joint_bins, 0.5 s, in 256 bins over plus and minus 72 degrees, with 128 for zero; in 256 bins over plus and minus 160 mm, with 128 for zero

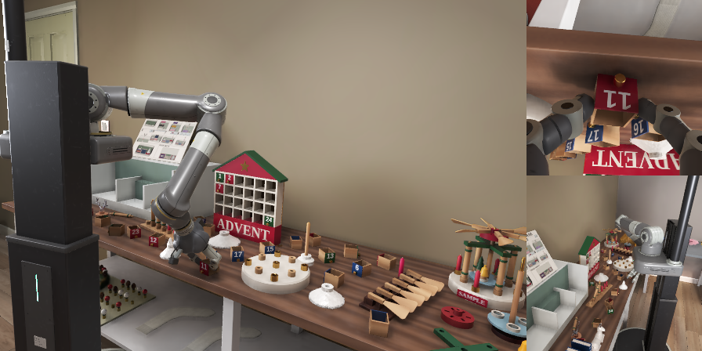R joints 58 86 -44 118 -32 -100 -52, 111 -401 41, 56 -13 -82, 22 98 0, 40, tips 0 -32 177, 30 124 158, 0 31 179, -30 124 158. Torso joints 935. Base. Camera -847 -867 517, 95 28 -16, 29 -96 5

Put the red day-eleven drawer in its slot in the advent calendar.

128 128 128 128 128 128 128 37 128 146 117 128 116 137 128 98 110 128 116 137 128 128 128 128
